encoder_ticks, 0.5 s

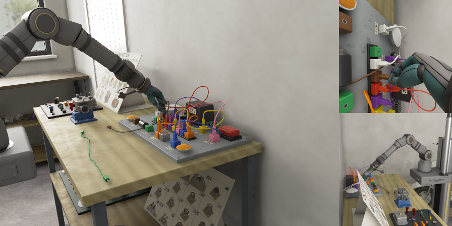R joints -15 46 -4 83 -54 10 22, 657 90 74, 27 -42 -87, 85 53 1, 0, tips 12 34 105, 13 46 106, 5 37 54. Torso joints 579. Base. Camera 137 -942 378, 45 85 -26, 87 -48 -6
1877,2566,2007,2993,1433,2161,2293,0,12,34,105,13,46,106,5,37,54,579,0,0,2048

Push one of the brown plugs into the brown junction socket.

1846,2586,1962,3001,1426,2132,2327,0,15,53,96,18,25,97,5,38,53,578,0,0,2048
